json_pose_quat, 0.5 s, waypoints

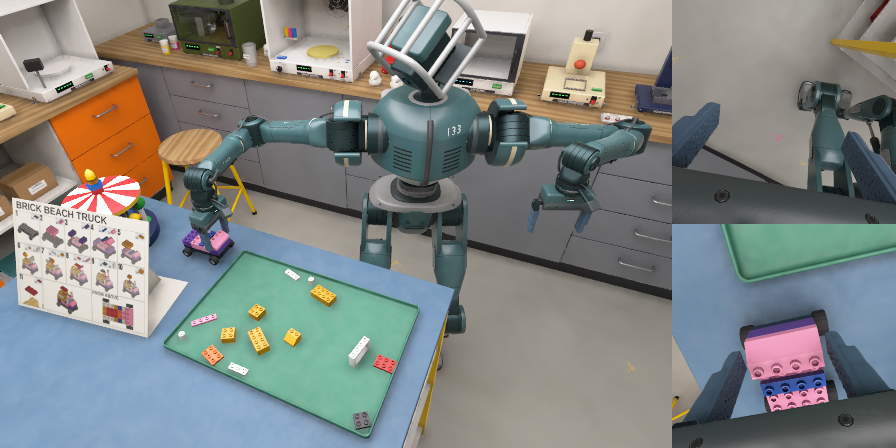R 229 -595 72, -1 0 -100, 94 -34 -1, 72. L 249 328 148, 0 1 -100, 0 -100 -1, 110. Base. Camera 1116 -137 906, -75 -9 -66, -8 100 -5
{"right": {"position": [0.229, -0.595, 0.072], "rotation": [0.002, -0.817, -0.577, 0.004], "gripper": 0.072}, "left": {"position": [0.249, 0.328, 0.148], "rotation": [0.003, -1.000, 0.000, -0.002], "gripper": 0.110}, "base": [0.000, 0.000, 0.000]}

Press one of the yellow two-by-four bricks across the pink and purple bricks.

{"right": {"position": [0.258, -0.536, 0.104], "gripper": 0.045}, "left": {"rotation": [0.000, -1.000, 0.000, 0.000]}}
